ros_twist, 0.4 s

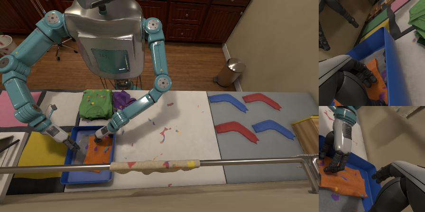R 613 -175 138, 21 6 -97, 56 81 17, 96, tips 15 -12 123, 22 105 124, 4 106 125. L 556 -37 30, 6 -11 -99, -46 88 -12, 39, tips 15 -20 124, 21 -74 126, 4 -74 126. Base. Camera 781 212 905, -45 9 -89, 3 100 9

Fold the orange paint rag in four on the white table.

right_twist: {linear: {x: 0.000, y: 0.000, z: 0.000}, angular: {x: 0.00, y: 0.00, z: 0.00}}
right_gripper: {position: 0.096}
right_thumb: {thumb_x: 0.000, thumb_y: 0.000, thumb_z: 0.000}
right_index: {index_x: 0.000, index_y: 0.000, index_z: 0.000}
right_middle: {middle_x: 0.000, middle_y: 0.000, middle_z: 0.000}
left_twist: {linear: {x: -0.001, y: 0.001, z: -0.025}, angular: {x: 0.00, y: 0.00, z: 0.00}}
left_gripper: {position: 0.039}
left_thumb: {thumb_x: 0.000, thumb_y: 0.000, thumb_z: 0.000}
left_index: {index_x: 0.000, index_y: 0.000, index_z: 0.000}
left_middle: {middle_x: 0.000, middle_y: 0.000, middle_z: 0.000}
cmd_vel: {linear: {x: 0.000, y: 0.000}, angular: {z: 0.000}}
